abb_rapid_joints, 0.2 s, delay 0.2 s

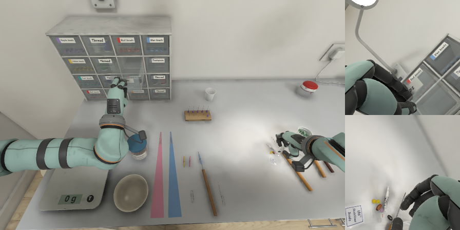R joints 3 96 -8 128 -154 59 -141, 457 -403 18, 1 -18 -98, 100 4 0, 7, tips 14 25 91, 15 53 91, 5 37 63. L joints 73 57 -75 124 -12 -106 135, 601 133 191, 96 0 -28, -28 0 -96, 3, tips 13 -32 104, 17 -47 105, 4 -47 105. Torso joints 124. Camera 234 -4 482, 65 -3 -76, -3 -100 1
T_ROB_R: MoveAbsJ [3.0,96.0,-7.7,127.7,-153.8,58.7,-140.7], vmax, fine, tool0;
T_ROB_R: g_MoveTo 7.0;
T_ROB_R: Set_thumb [14.3,25.2,90.5];
T_ROB_R: Set_index [15.0,53.1,91.3];
T_ROB_R: Set_middle [5.3,36.6,62.6];
T_ROB_L: MoveAbsJ [72.7,57.2,-75.2,123.5,-11.6,-106.1,134.7], vmax, fine, tool0;
T_ROB_L: g_MoveTo 2.9;
T_ROB_L: Set_thumb [12.9,-31.6,104.1];
T_ROB_L: Set_index [16.6,-46.8,105.0];
T_ROB_L: Set_middle [4.1,-47.3,105.3];
Set_torso [124.4];

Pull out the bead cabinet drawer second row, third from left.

T_ROB_R: MoveAbsJ [4.6,92.9,-11.1,126.6,-157.2,58.8,-141.1], vmax, fine, tool0;
T_ROB_R: g_MoveTo 7.2;
T_ROB_R: Set_thumb [14.3,25.1,90.6];
T_ROB_R: Set_index [15.0,53.9,91.4];
T_ROB_R: Set_middle [4.9,36.7,63.0];
T_ROB_L: MoveAbsJ [71.2,57.8,-75.2,127.0,-12.0,-108.5,134.0], vmax, fine, tool0;
T_ROB_L: g_MoveTo 18.4;
T_ROB_L: Set_thumb [12.9,-25.1,104.1];
T_ROB_L: Set_index [17.5,-55.8,105.1];
T_ROB_L: Set_middle [4.1,-55.4,105.3];
